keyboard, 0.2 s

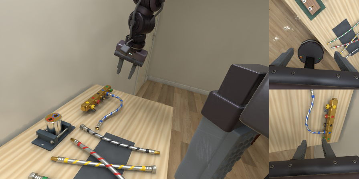R -8 204 538, -15 95 28, -96 -21 20, 40. L 76 92 -11, 0 100 0, -46 0 89, 110. Camera 413, 7 45 89, 99 -16 0

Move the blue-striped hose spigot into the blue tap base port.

R> f16 w23 i4 q12
